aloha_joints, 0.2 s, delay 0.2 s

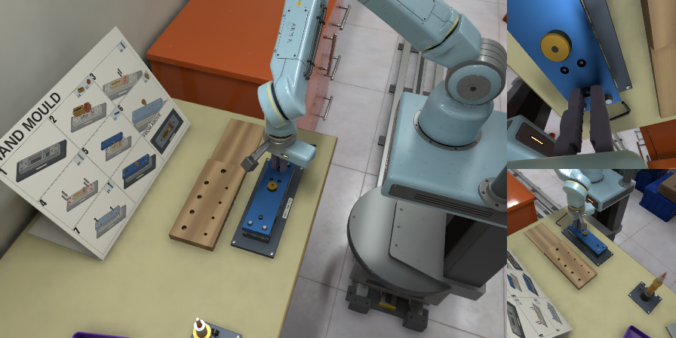R joints 4 55 65 113 136 -68 33, 428 292 807, 0 0 -100, 98 -21 0, 8. Torso joints 428. Camera 289 852 1520, 21 -58 -79, -95 -33 -1
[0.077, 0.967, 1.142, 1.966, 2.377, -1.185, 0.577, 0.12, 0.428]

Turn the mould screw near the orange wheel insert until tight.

[-0.023, 0.824, 0.931, 1.977, 2.486, -0.978, 1.246, 0.00, 0.429]
